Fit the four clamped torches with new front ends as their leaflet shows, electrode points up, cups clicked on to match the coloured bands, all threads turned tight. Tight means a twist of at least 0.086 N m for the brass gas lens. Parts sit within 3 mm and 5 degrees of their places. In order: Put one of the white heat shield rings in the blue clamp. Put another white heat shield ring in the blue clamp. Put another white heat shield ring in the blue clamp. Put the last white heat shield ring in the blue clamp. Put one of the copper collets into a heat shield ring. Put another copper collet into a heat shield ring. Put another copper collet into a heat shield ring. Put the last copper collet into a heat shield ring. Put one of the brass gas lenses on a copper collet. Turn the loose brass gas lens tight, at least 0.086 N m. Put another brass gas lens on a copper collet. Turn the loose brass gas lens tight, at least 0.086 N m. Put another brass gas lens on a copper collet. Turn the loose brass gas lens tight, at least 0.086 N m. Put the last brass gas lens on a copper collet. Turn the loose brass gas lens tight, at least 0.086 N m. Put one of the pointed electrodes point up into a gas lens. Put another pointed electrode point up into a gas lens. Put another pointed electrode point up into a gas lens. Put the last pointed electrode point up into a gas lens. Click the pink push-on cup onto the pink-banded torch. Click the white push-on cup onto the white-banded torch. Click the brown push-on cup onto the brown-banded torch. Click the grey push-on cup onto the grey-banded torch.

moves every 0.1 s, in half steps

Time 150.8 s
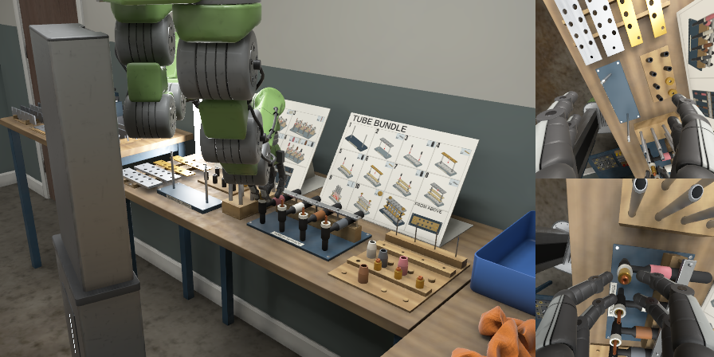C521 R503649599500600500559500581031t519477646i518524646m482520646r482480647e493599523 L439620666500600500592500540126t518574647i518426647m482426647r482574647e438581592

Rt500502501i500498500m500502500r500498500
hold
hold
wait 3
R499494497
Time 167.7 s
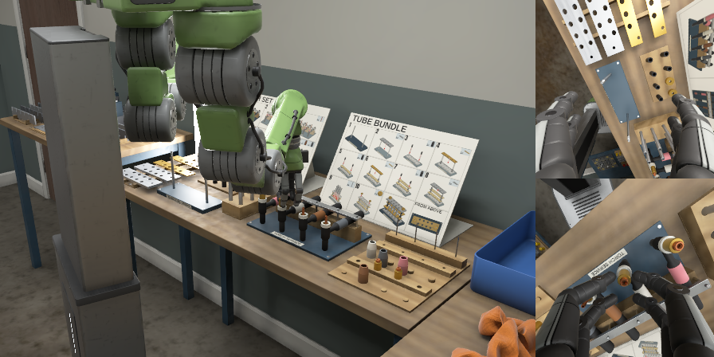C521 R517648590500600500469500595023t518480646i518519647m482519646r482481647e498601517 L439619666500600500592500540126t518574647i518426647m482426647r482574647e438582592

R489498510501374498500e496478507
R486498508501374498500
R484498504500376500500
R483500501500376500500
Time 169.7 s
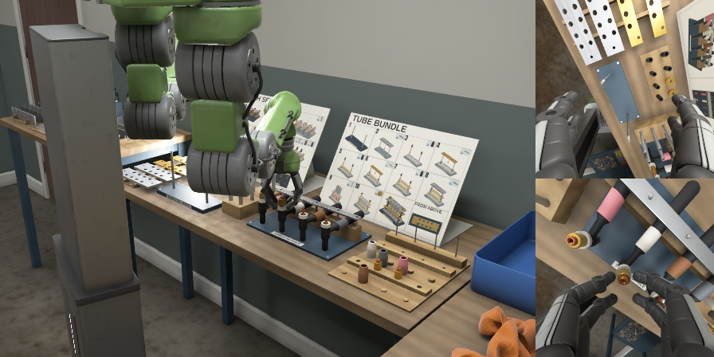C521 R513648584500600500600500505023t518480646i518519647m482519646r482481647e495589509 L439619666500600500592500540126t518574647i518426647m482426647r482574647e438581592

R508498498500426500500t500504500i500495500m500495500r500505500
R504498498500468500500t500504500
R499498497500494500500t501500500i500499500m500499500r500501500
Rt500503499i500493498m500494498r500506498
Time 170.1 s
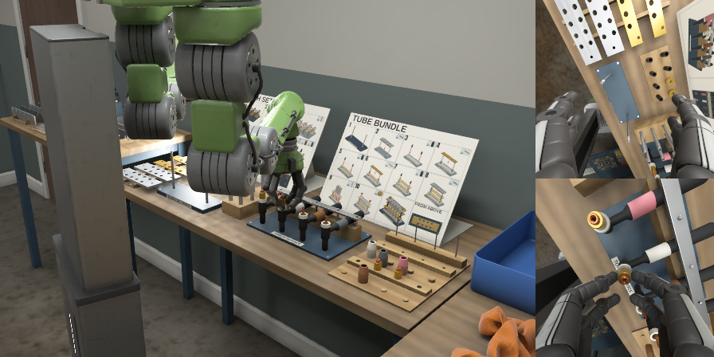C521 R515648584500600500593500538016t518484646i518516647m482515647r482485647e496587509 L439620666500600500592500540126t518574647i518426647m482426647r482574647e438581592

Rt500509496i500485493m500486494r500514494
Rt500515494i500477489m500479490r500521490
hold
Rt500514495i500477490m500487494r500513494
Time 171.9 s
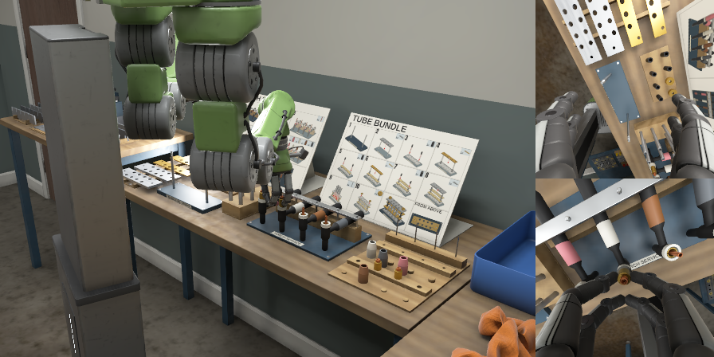C521 R509648587500600500529500404013t518485646i518514646m482506643r482494643e494594512 L439620666500600500592500540126t518574647i518426647m482426647r482574647e438581592

R500500516501626498500m500491496r500509496
R502500515501626498500t500510496i500486494m500493497r500507497
R508498514502626501500t500508497i500488496m500495498r500505498
R512498512502626501500t500507497i500489496m500497498r500503498
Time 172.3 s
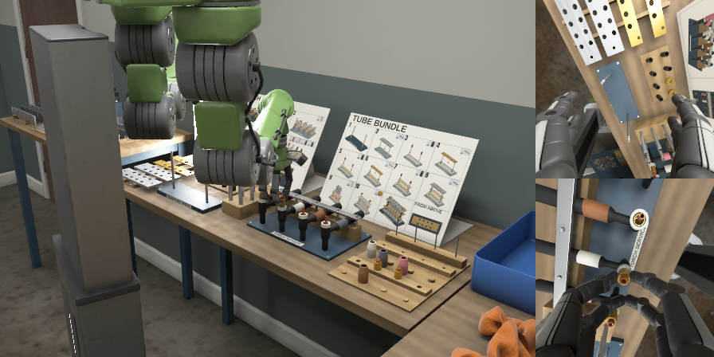C521 R509648591500600500444500417012t518485646i518514646m482506643r482494643e494596516 L439620666500600500592500540126t518574647i518426647m482426647r482574647e438581592

R515500509500626500500i500490497m500498499r500502499
R516500505500624500500t500506498i500491497
R519498500500624500500i499490496
R519500495500626500500t500507498i499489496m500496499r500504499
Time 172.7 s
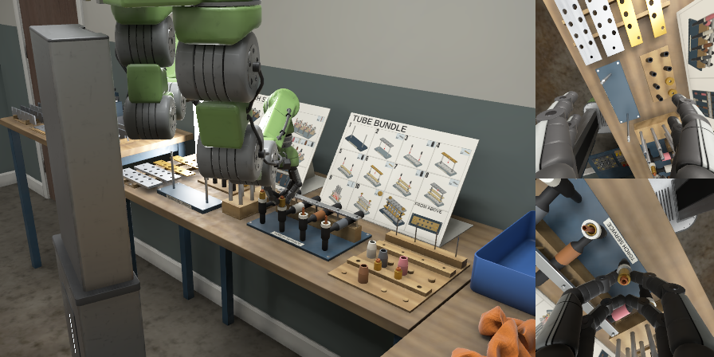C521 R512648593500600500400500491013t518485646i518514646m482507643r482493643e496597518 L439620666500600500592500540126t518574647i518426647m482426647r482574647e438581592

R518500492500626500500i499489496m500497499r500503499
R516500489500626500500i499490496
R515500483500626500500t501505498i499491497m500499500r500501500
R511500481500626500500t501504498i499493498m500501500r500499500
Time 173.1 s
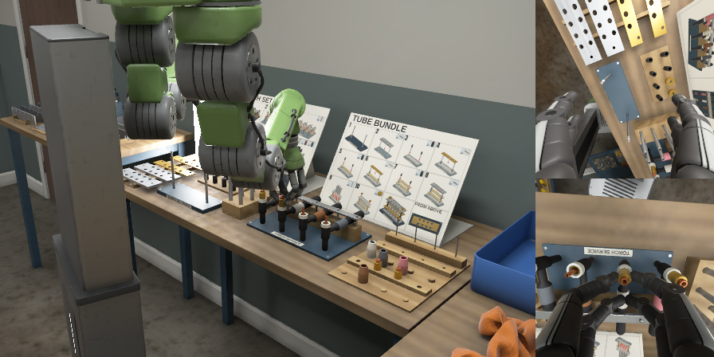C521 R516648592500600500431500572013t518486646i518515646m482507644r482493644e498600518 L439620666500600500592500540126t518574647i518426647m482426647r482574647e438581592

R508500479500626500500t501503498i499494498m500502500r500498500
R504500477500624500500t500502499i499495498m500502500r500498500
R500500477500624500500t500504499i499492497m500499500r500501500
R494500478500624500500t500507498i499486495m500494498r500506498
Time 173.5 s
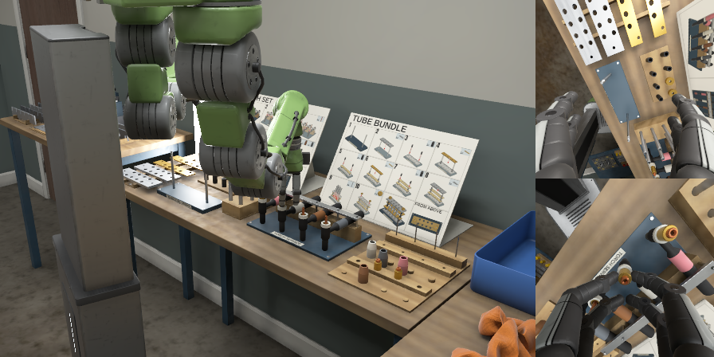C521 R517648588500600500512500599014t519486646i518515647m482508644r482492644e498603515 L439620666500600500592500540126t518574647i518426647m482426647r482574647e438581592

R492500479500626500500t500511496i499480492m500488495r500512495
R488500481500626500500i499482493m500491496r500510496
R484498484498618499500t500507497i499488495m500495497r500505497
R490498489498576499500t500502499i500496499m500499499r500501499
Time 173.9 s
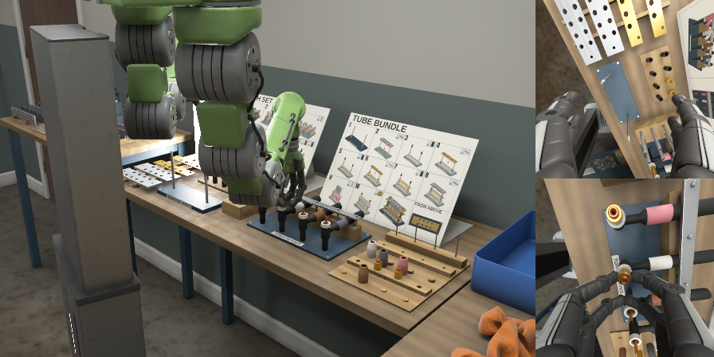C521 R515648585500600500584500555012t519486646i518514646m482506643r482494644e497607512 L439619666500600500592500540126t518574647i518426647m482426647r482574647e438581592

R494500494500530500500t500499500i500501500m500501500r500499500
Rt500499500i500501500m500502500r500498500
Rt500498500i500502500m500502500r500498500
Rt500497500i500502500m500503500r500497500
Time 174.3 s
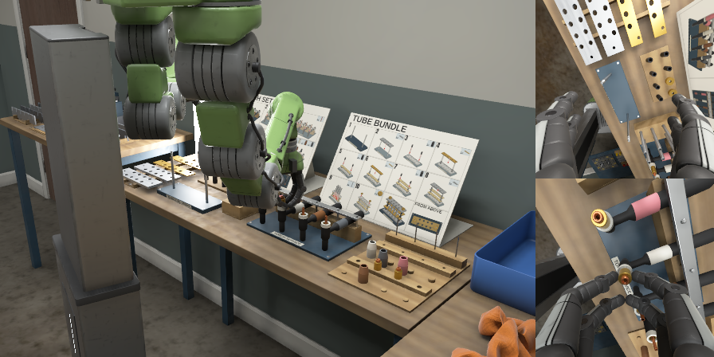C521 R515648584500600500590500543017t519484646i518517647m482508643r482492643e496607512 L439619666500600500592500540126t518574647i518426647m482426647r482574647e438581592

R499498497500500500500t500497500i500503500m500503501r500497501
Rt500499500
R501498498500492500500t500499500m500506501r500494501
R506498501500450500500m500507502r500493502
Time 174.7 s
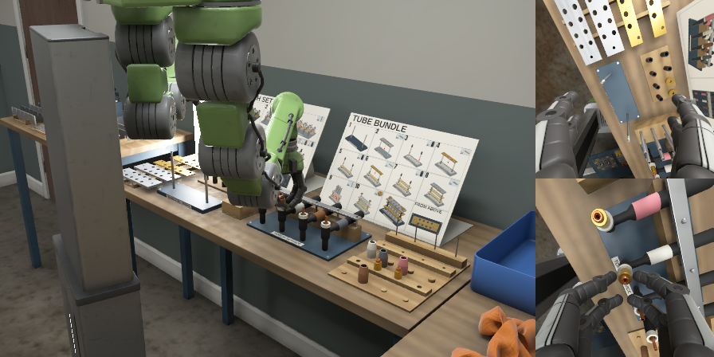C521 R515648584500600500590500544022t519482646i518520647m482512644r482489644e496607512 L439620666500600500592500540126t518574647i518426647m482426647r482574647e438581592

R512498507500406500500m500507502r500493502
R512498512500380500500
R508498514500376500500t500499501m500503501r500497501
R504496516503374499500
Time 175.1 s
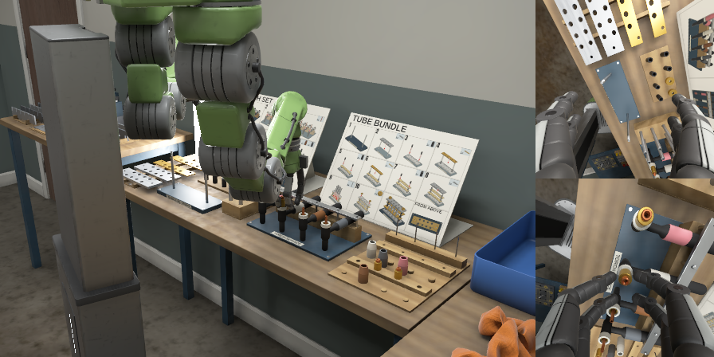C521 R517648587500600499535501594023t519481646i518520647m482518646r482482646e498604514 L439619666500600500592500540126t518574647i518426647m482426647r482574647e438581592

R501498517502374501500
R497498517500374500500
R494498515500374500500
R488498512500374500500
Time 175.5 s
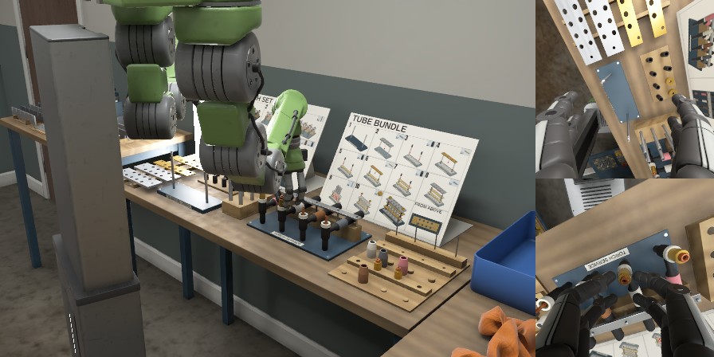C521 R517648591500600500449500586024t519480647i518520647m482519647r482481647e498601517 L439619666500600500592500540126t518574647i518426647m482426647r482574647e438581592

R485498510501376498500
R483498506503376499500
R480498502502374501500
R480498498500374500500
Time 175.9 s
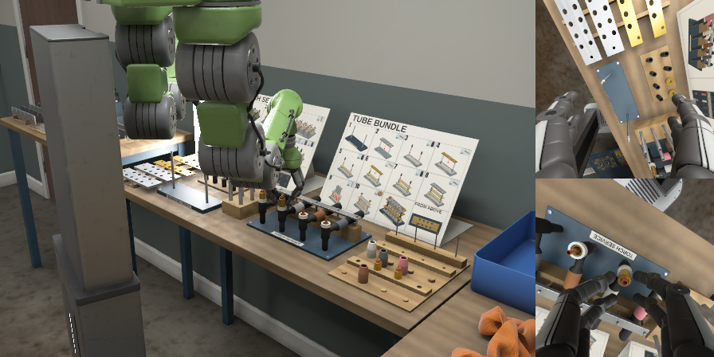C521 R514648593500600500401500515024t519480647i518520647m482519647r482481647e497599518 L439620666500600500592500540126t518574647i518426647m482426647r482574647e438581592

R480498495500374500500
R480500490500376500500
R484498488500376500500
R487498483500374500500
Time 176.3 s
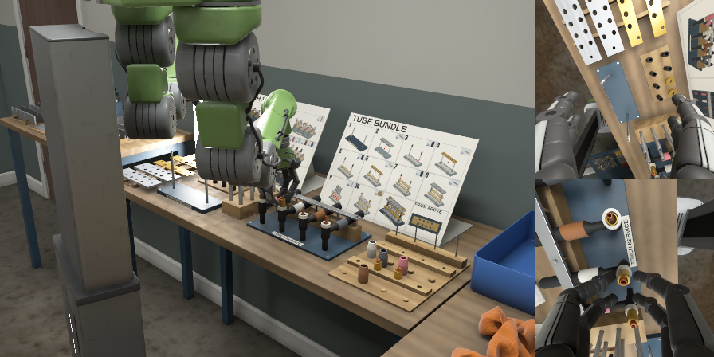C521 R510648592500600500419500442024t519480647i518520647m482519647r482481647e495597517 L439620666500600500592500540126t518574647i518426647m482426647r482574647e438581592

R489498479500374500500
R492500479500374500500
R496498479500374500500
R502498478500374500500
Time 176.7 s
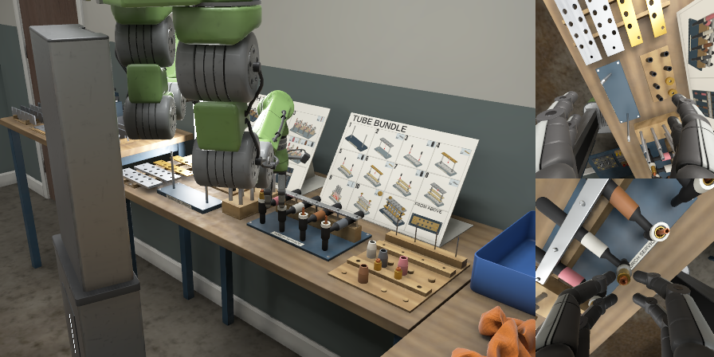C521 R508648588500600500506500400024t519480647i518520647m482519647r482481647e494596513 L439619666500600500592500540126t518574647i518426647m482426647r482574647e438581592

R506498478500374500500
R511500481500374500500
R514498485500376500500
R515498486500376500500
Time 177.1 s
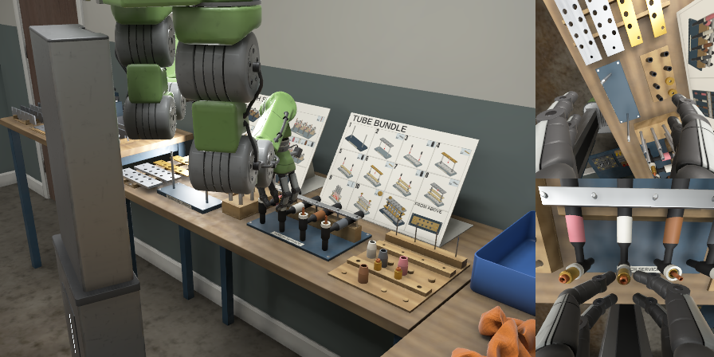C521 R510648585500600500581500441024t519480647i518520647m482519647r482481647e494594510 L439619666500600500592500540126t518574647i518426647m482426647r482574647e438581592

R517498491500374500500
R517500494500374500500
R517498499500382500500t500504500i500497500m500497500r500503500
R512498500500424500500t500506500i500494500m500495500r500505500
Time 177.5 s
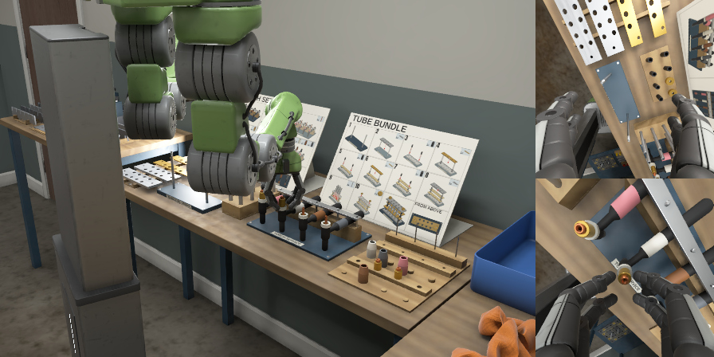C521 R514648584500600500597500524022t519481647i518519647m482519647r482481647e495591509 L439619666500600500592500540126t518574647i518426647m482426647r482574647e438581592

R504498500500468500500t500502499i500498499m500498499r500502499
Rt500506498i500491497m500492497r500508497
Rt500511496i500485494m500485494r500515494
Rt500516493i500478490m500479491r500521491
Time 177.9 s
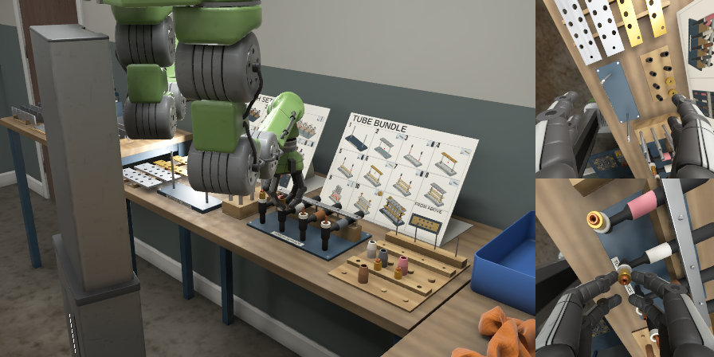C521 R515648584500600500593500538013t519486646i518515646m482510644r482490644e496590509 L439620666500600500592500540126t518574647i518426647m482426647r482574647e438581592

Ri500478490
Rt500514494i500480491m500489495r500511495
Rt500511495i500483493m500492497r500508497
Rt500510496i500484494m500494498r500506498
Rt500509497i500486495m500495498r500505498
Rt500508497i500487495m500496498r500504498
Rt500507497i500489496m500498499r500502499
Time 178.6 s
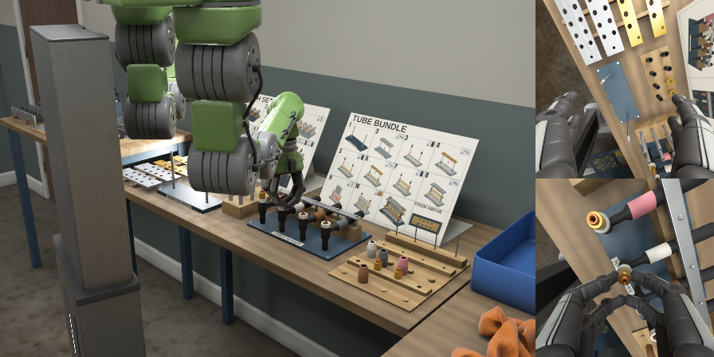C521 R515648584500600500593500537013t519486646i518515646m482506643r482494643e496590509 L439619666500600500592500540126t518574647i518426647m482426647r482574647e438581592

R496498495502528501500t500506498i500492497m500500501r500500501
R487498495502574501500t500505498i500493498m500501501r500499501
R481498496500610500500i500494498
R479500499500624500500t500504498i500495498m500502500r500498500
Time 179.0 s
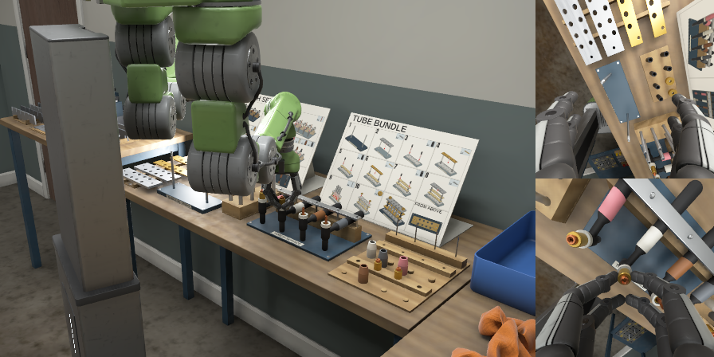C521 R512648584500600500599500483014t519485647i518515646m482508644r482492644e495592509 L439619666500600500592500540126t518574647i518426647m482426647r482574647e438581592

R482500503500626500500t500503499i500496499m500503501r500497501
R484498507500626500500m500503501r500497501
R485498510500626500500t500505498i500494498m500499500r500501500
R490500513500626500500t500506498i500492498m500497499r500503499
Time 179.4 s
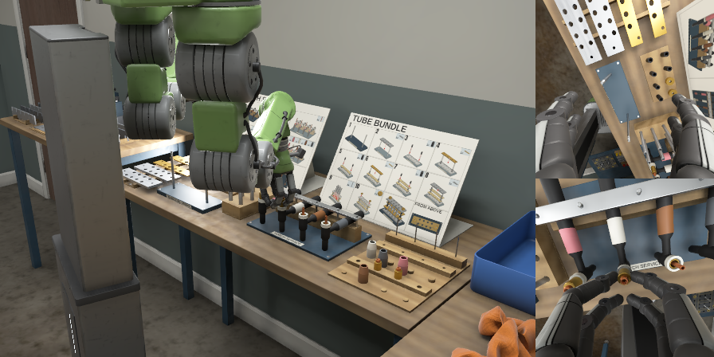C521 R509648586500600500549500413014t518485647i518515646m482509645r482491645e494595510 L439620666500600500592500540126t518574647i518426647m482426647r482574647e438581592

R494500515500626500500
R497498517500626500500i500493498r500501499
R501498514500626500500t500505498i500495498m500501500r500499500
R505500515500626500500t500504499i500496499m500502501r500498501
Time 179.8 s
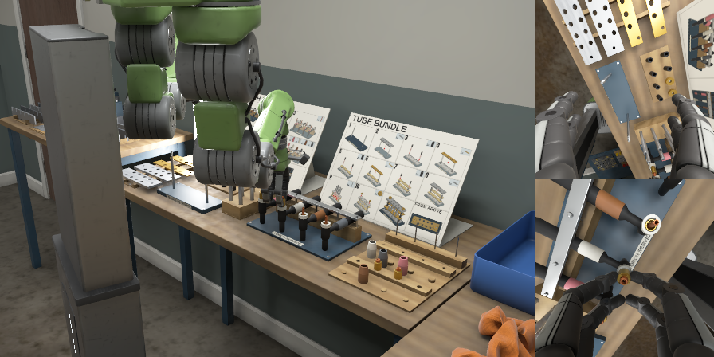C521 R508648590500600500474500403014t518485647i518514647m482508644r482492644e494597514 L439620666500600500592500540126t518574647i518426647m482426647r482574647e438581592

R511500513501626498500t500504499i500497499m500503501r500497501
R513498510501626498500r500498501
R515498506500626500500
R517500503502626501500t500503499m500502501r500498501
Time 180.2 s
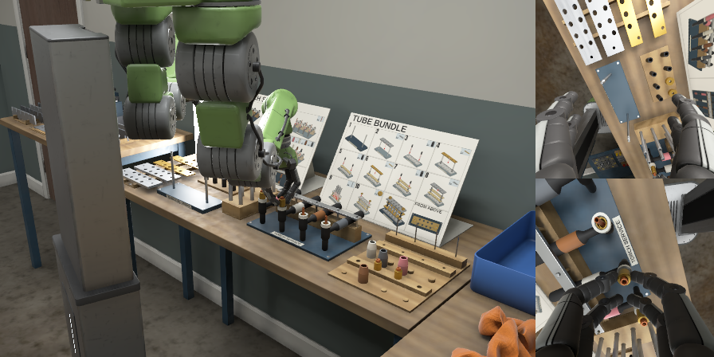C521 R511648593500600500409500459014t518485647i518515647m482510645r482490645e495598518 L439620666500600500592500540126t518574647i518426647m482426647r482574647e438581592

R520500498502626501500i500497499
R518500492500626500500i500498499
R518498490500626500500t501502499m500501500r500499500
R514498488500624500500m500501500r500499500
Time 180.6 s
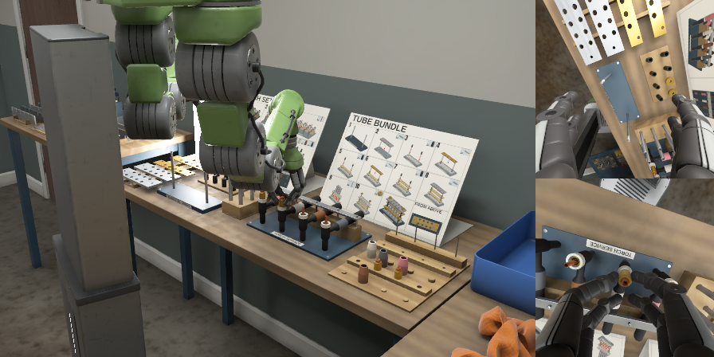C521 R515648592500600500417500555015t518486647i518516647m482512646r482488646e497600518 L439619666500600500592500540126t518574647i518426647m482426647r482574647e438581592

R514498485500624500500i499497499
R510498483500626500500t500504499i499493498m500498499r500502499
R507498481501626498500t500506498i499490497m500494498r500506498
R503500479500626500500m500494498r500506498
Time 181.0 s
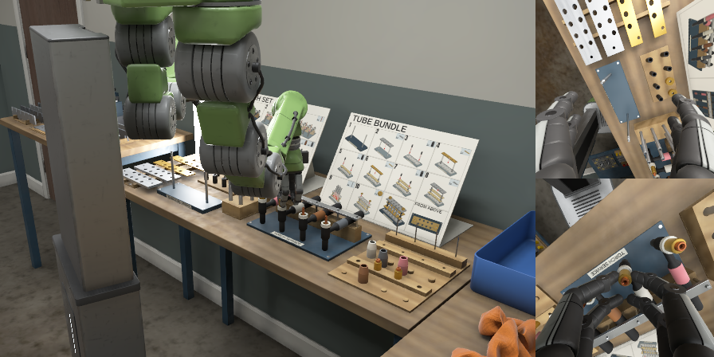C521 R517648589500600500490500599013t519486646i518515647m482509645r482491645e498603516 L439620666500600500592500540126t518574647i518426647m482426647r482574647e438581592

R499498478500626500500
R494500478500626500500t500504499i499493498m500501500r500499500
R491500480500626500500t500503499i499495498m500502501r500498501
R488500481500624500500m500503501r500497501
